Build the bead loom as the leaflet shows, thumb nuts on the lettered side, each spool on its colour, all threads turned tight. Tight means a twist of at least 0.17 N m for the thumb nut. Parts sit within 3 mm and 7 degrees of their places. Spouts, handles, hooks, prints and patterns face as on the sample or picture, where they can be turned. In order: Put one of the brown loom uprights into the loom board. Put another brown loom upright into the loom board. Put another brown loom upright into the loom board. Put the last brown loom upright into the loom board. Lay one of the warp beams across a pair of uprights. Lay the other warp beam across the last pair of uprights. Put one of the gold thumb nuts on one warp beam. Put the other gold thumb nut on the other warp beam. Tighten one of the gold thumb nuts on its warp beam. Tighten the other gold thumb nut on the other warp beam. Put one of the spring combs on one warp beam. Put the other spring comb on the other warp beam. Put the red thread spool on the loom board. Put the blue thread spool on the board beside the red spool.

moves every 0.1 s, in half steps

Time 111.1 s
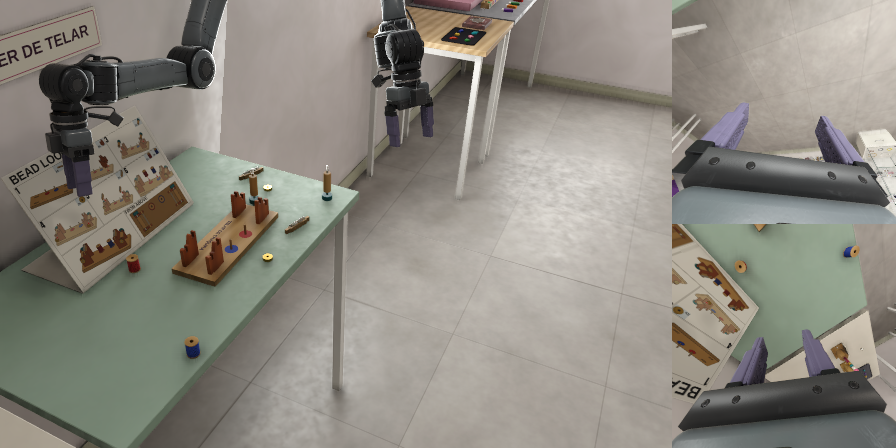C535 R370662513497597478569485429050e411630604 L546663579514596476580503560094e540633678

R489454471496464535500
R495456473498464535500
R502460475501464534500
R506462477502464532500
R512466479503464533500
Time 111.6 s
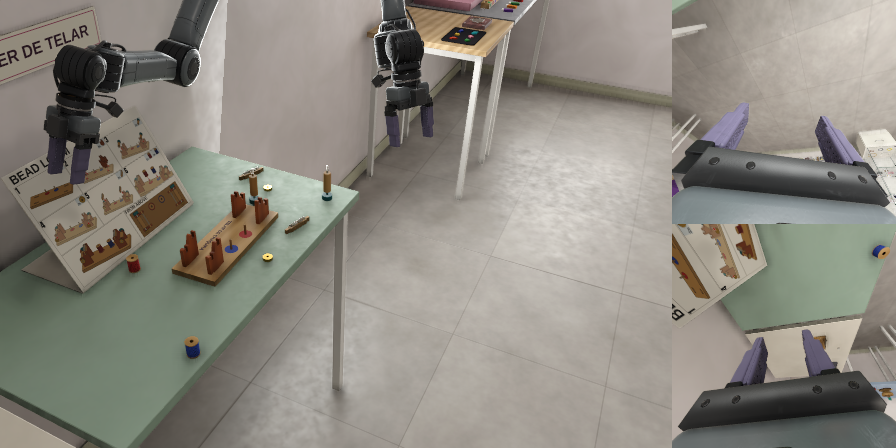C535 R369650506474592472590512457050e402628605 L546663579514596476580503560094e540633678

R517470481505464534500
R525470483507464534500
R531474485508464532500
R532478488510464533500
R532482492512464534500
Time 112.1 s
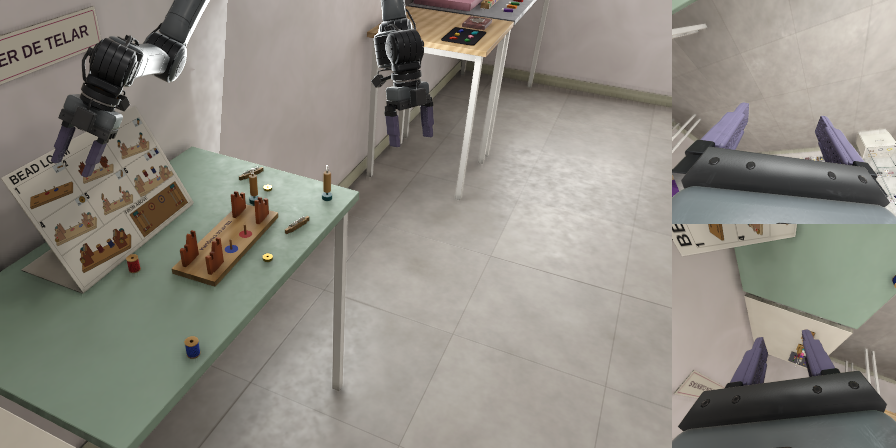C535 R376643501458584466590541488050e394625606 L546663579514596476580503560094e540633678

R531486496512464532500
R530490498514464532500
R529494502514466532500
R525498507517466531500
R523502512519466532500
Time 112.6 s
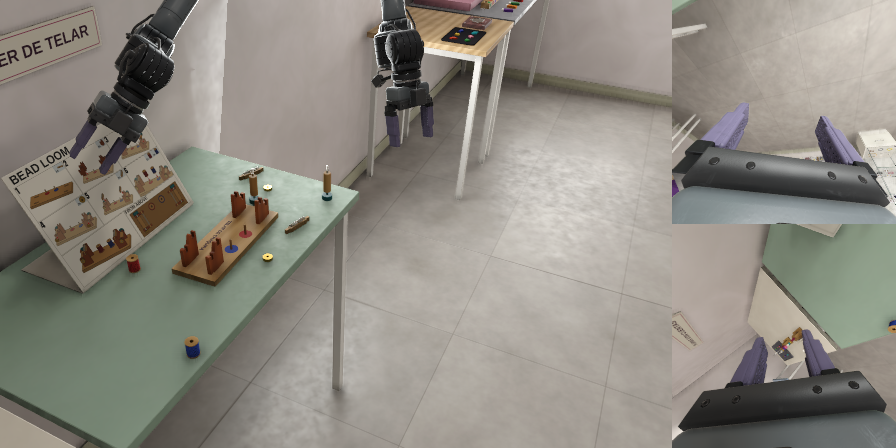C535 R385640501444572459568568527050e387620607 L546663579514596476580503560094e540633678

R523504514519468532500
R519508517519468532500
R516512520520468533500
R514518526522468533500
R514520528522470533500
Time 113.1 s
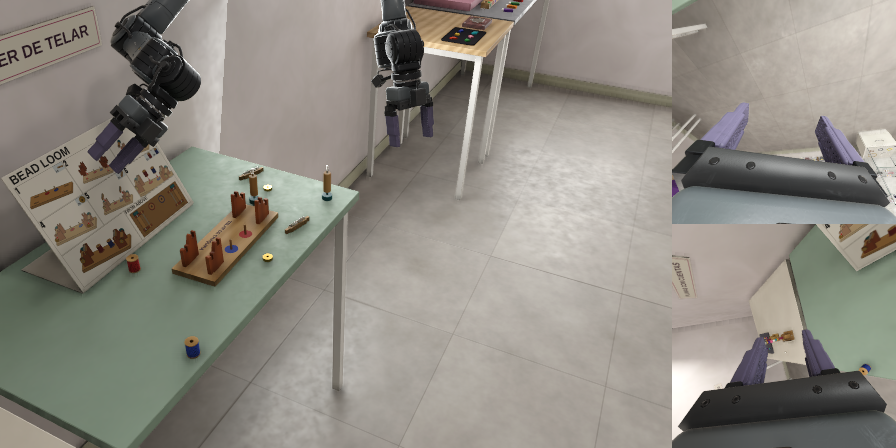C535 R390643507436561453531576557050e379616609 L546663579514596476580503560094e540633678

R512524532522470533500
R510526533522470533500
R507528536522472533500e480480502
R506530538524472534500e483480500
R505534540526474534500e482478502
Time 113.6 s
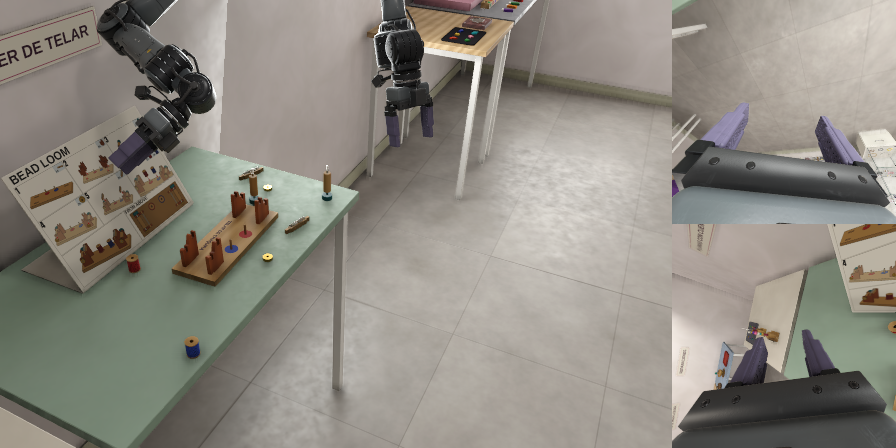C535 R393651517432550446488565575050e372609610 L546663579514596476580503560094e540633678

R504538544526474534500
R503538546526474534500
R501540547526476534500
R501542547526476534500
R503540547526474534500
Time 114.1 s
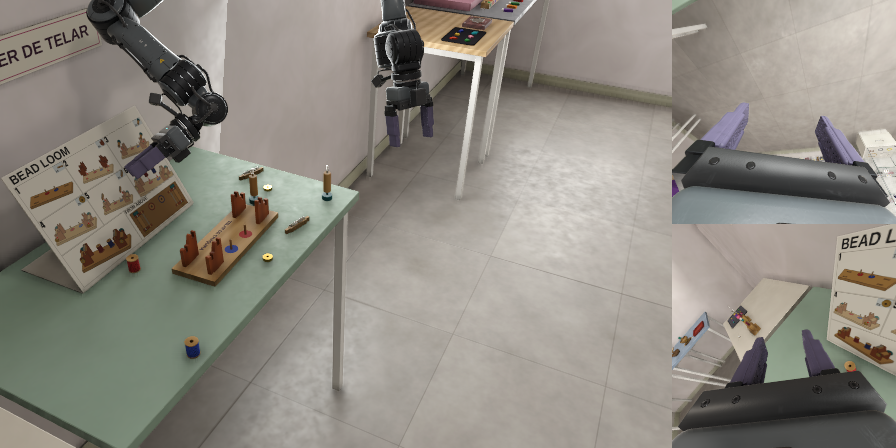C535 R393662529431540440451534580050e368603609 L546663579514596476580503560094e540633678

R503540547527474533500
R501540545525476532500
R502534537520482528500
R502524526514486520500
R501514515509492510500
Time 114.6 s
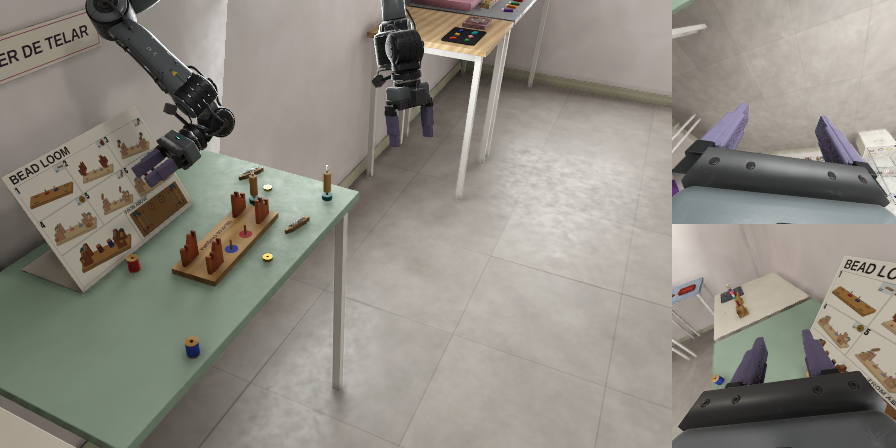C535 R394671540434534434430502571050e369600606 L546663579515596476580503560094e540633678

hold
hold
hold
hold
B499504500
B496512500
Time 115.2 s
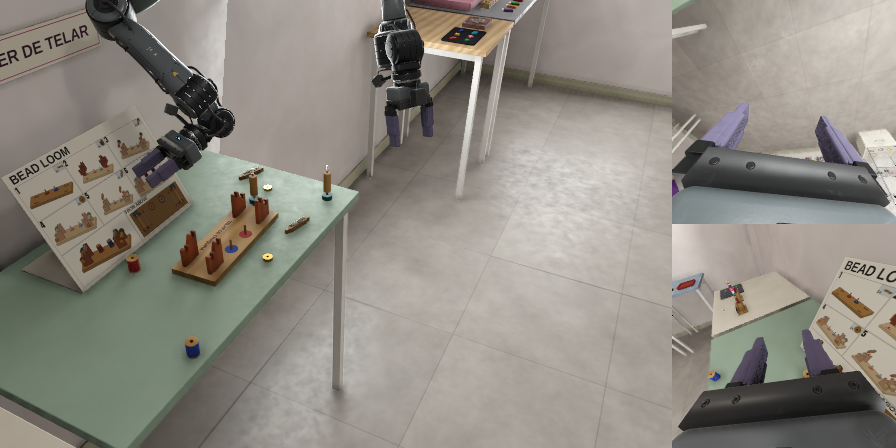C535 R394671541434535434429500571050e369600606 L546663579514596476580503560094e541633679

B492521500
B488530500
B485538500
B483544500
B481550500
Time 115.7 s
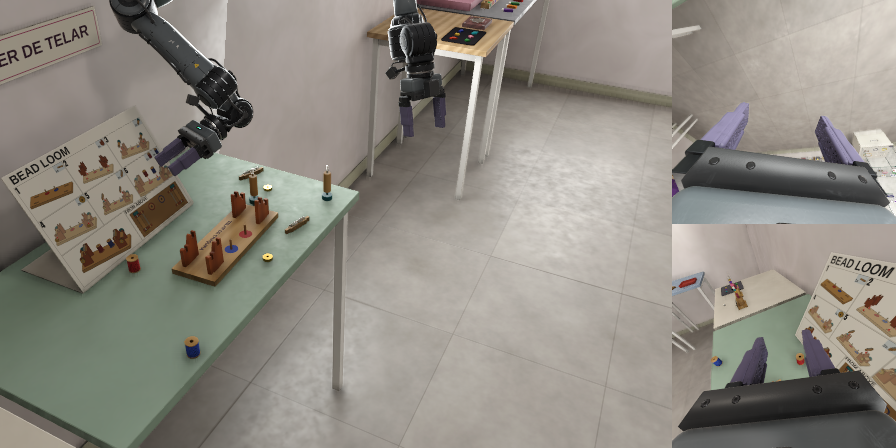C535 R404671557434535434429500571050e380600622 L557663595514596476580503560094e551633694

B479555500
B478559500
B477561500
R500500500 B476563500
B476563500
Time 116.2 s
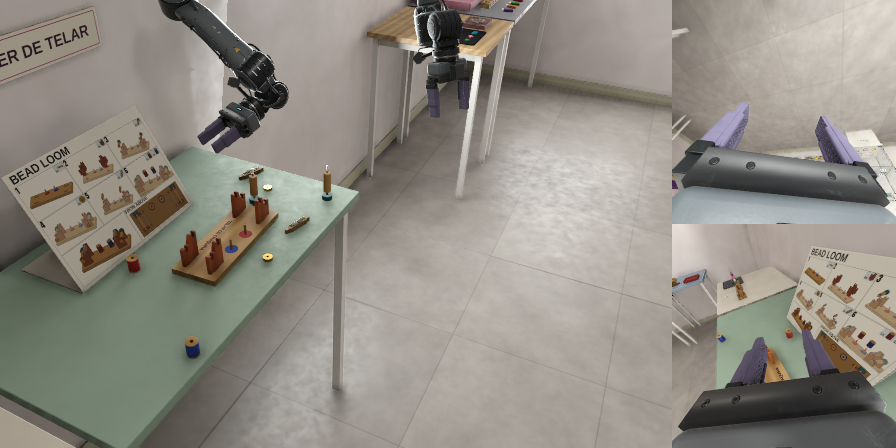C535 R424671586434535434429500571050e399600652 L576663625514596476580503560094e570633724

B476561500
B477559500
B479556500
B481551500
B482546500
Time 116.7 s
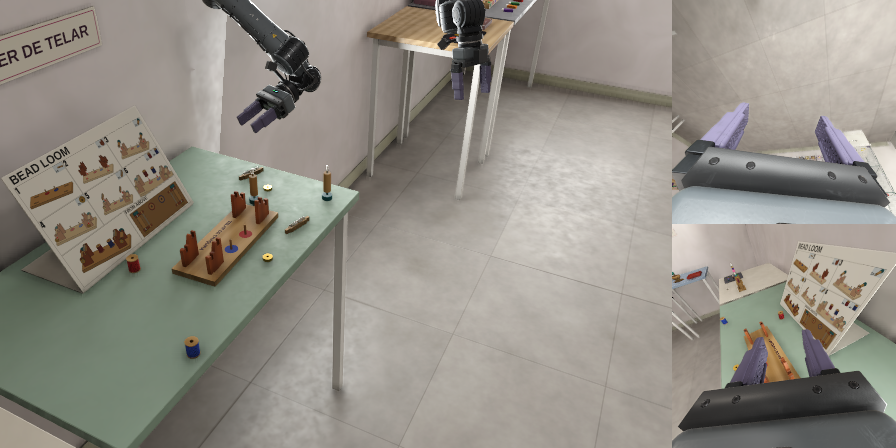C535 R443672615434535434429500571050e418600680 L595663654515596476580503560094e589633753

B485540500
B488532500
B491524500
B494515499
B497506499
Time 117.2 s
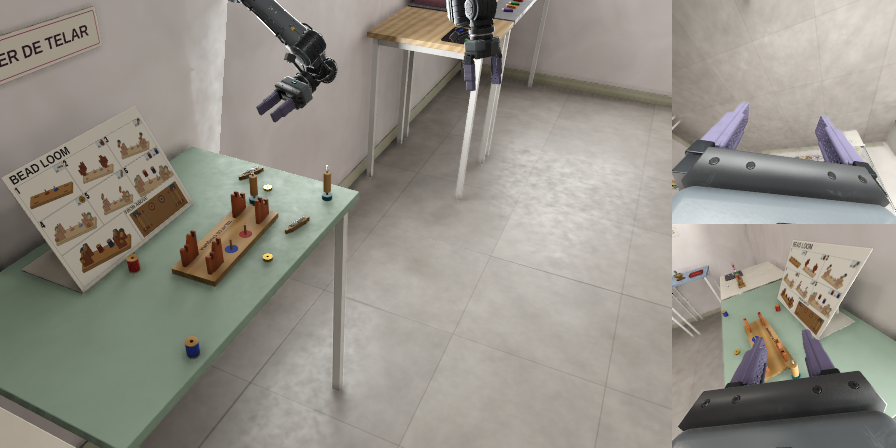C535 R452672630434535434429500571050e427600695 L605663668514596476580503560094e599633767

hold
hold
hold
hold
R501518503503500499500
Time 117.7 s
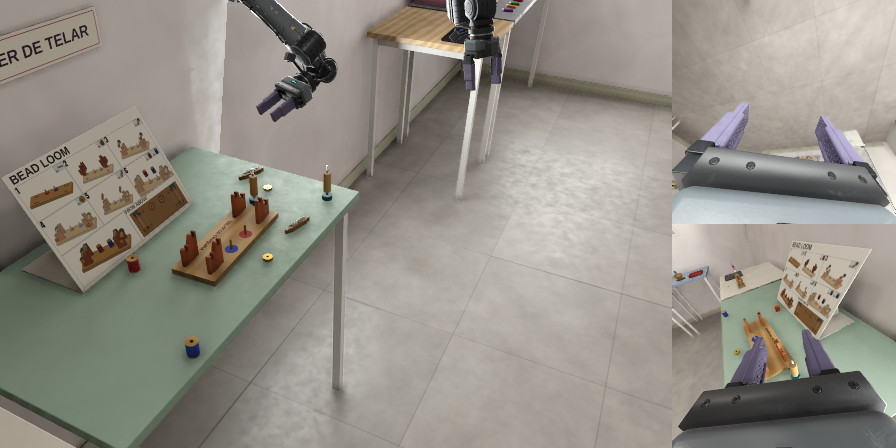C535 R452671630434535434429500571050e427600695 L604663668514596476580503560094e599633767

R504538508503500497500
R507558511506500496500
R507574511506502494500
R506586508506502496500
R501590503503500499500
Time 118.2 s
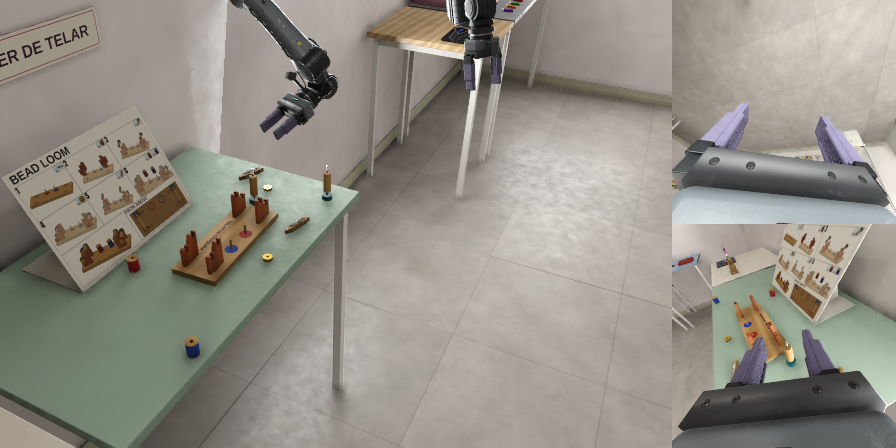C535 R453689633434540436430499572050e435604690 L604663668514596476580503560094e599633767

R496586494497498503500
R492580487491498507500
R493576489494498506500
R498572495
R500558500
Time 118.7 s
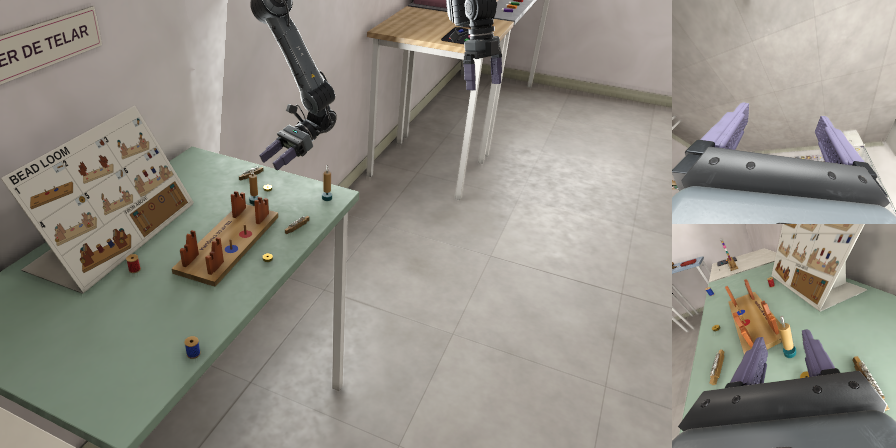C535 R452709630434534433429500571050e454613683 L604663668515596476580503560094e599633767

R501544503
R499524502500500500500
hold
R500500500
hold
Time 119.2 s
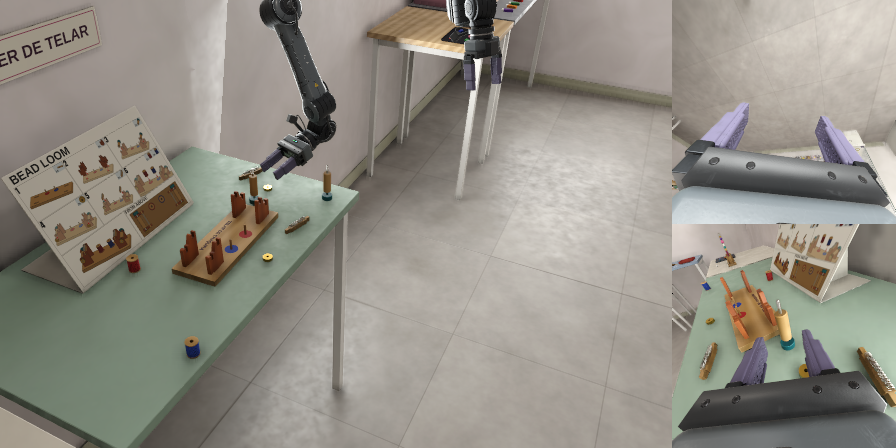C535 R452717630434534433429500571050e459617683 L604663668514596476580503560094e599633767

hold
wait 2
R488508487
R471516473
R459522460500498500500
R452524454
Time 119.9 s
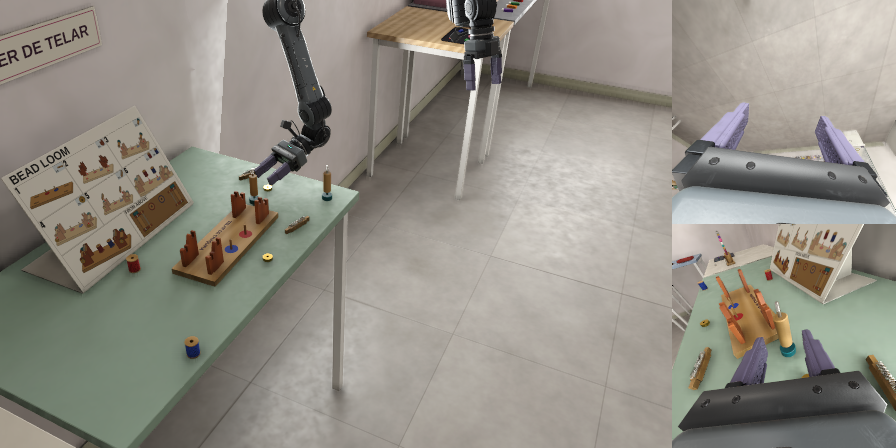C535 R446720625434534433429500570050e462618683 L604663668514596476580503560094e599633767

R463520460
R476512473
R488506487501500498500
hold
hold
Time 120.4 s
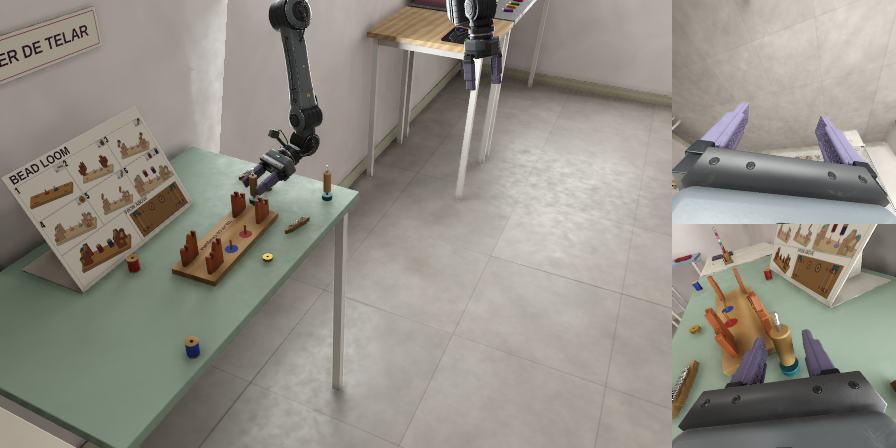C535 R440723618434534433429500570050e465620684 L604663668514596476580503560094e599633767

R500502500500500500460
R500500500500500500460
R500500500500500500460
R500500500
R500500500500500500460
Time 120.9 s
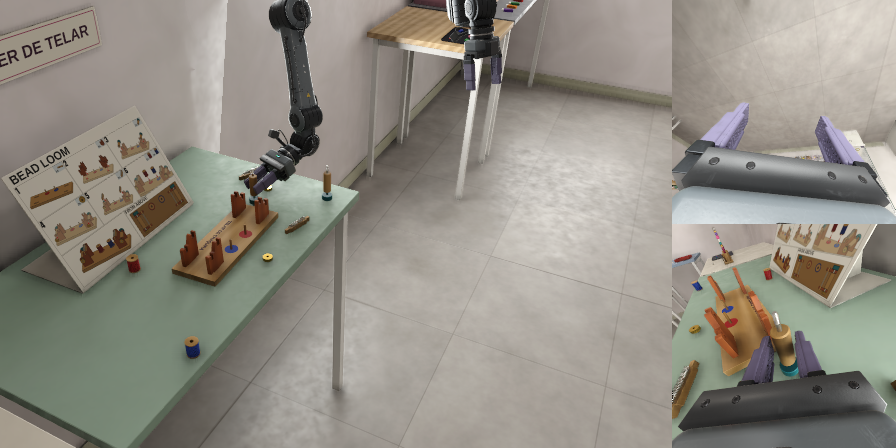C535 R440723618434534433429500570024e465620684 L604663668514596476580503560094e599633767

R500500500500500500468
R500500500
hold
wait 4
R500480500
R500460500499500497500
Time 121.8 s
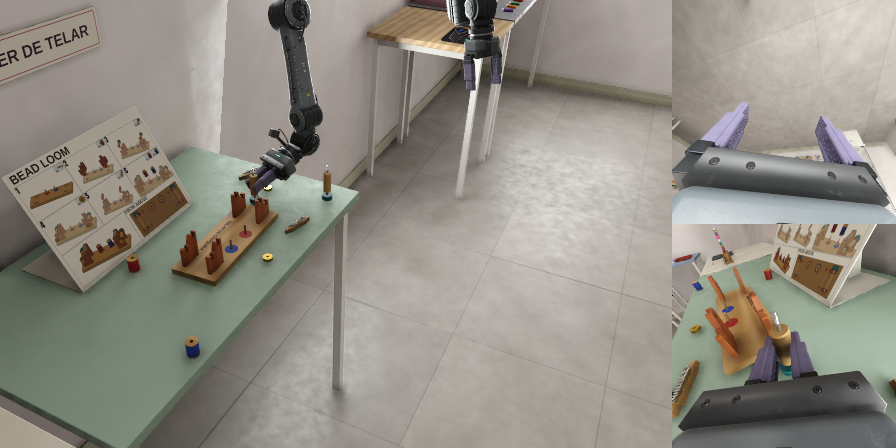C535 R440721618434535433429500570021e464618683 L605663668514596476580503560094e599633767

R497452490499504485500
R499456485498508470500
R500470481495512460500
R500488481495514454500
R505496480496512452500
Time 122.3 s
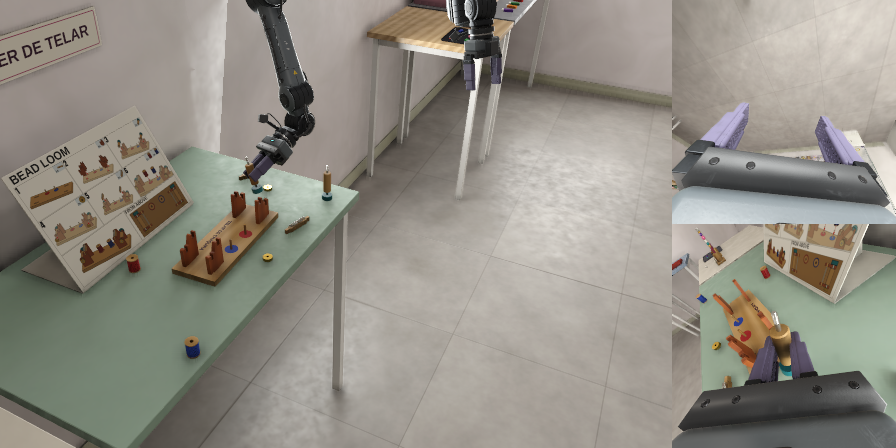C535 R440712615441551437438522575021e449603679 L604663668514596476580503560094e599633767

R503494478496512452500
R503494478496512452500
R503494480495512454500
R505492480495514454500
R505492479496514452500
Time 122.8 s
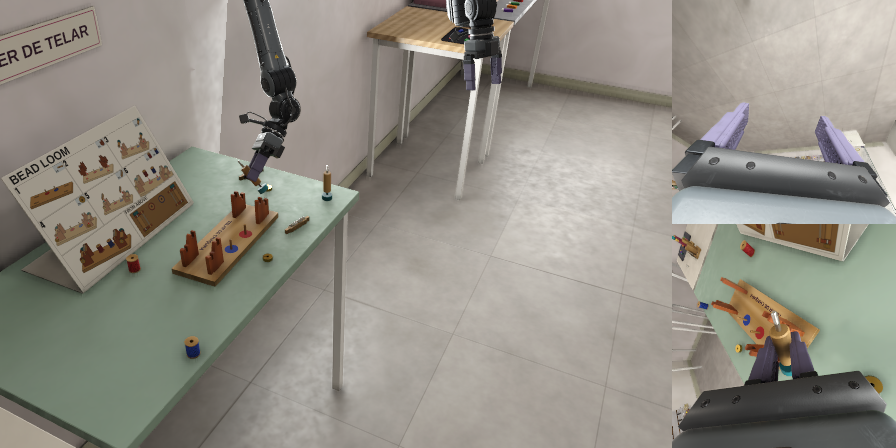C535 R441710609462570440464548580021e439594681 L604663668514596476580503560094e599633767

R505492479496512452500
R505492479495512454500
R505490479495512454500
R506490477496512452500
R503490478496512452500
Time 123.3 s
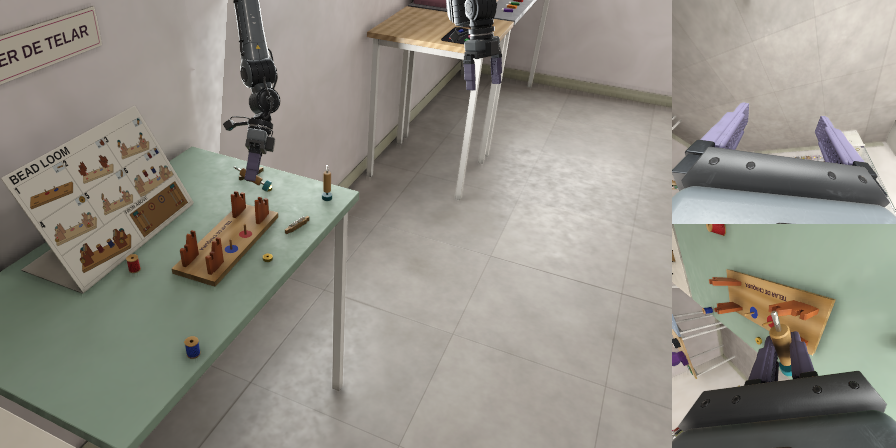C535 R443708602489579440500560580021e433589683 L604663668514596476580503560094e599633767

R507492479495512454500
R507510481496512456500
R507528481497510461500
R506540489496506475500
R501542496e530544498
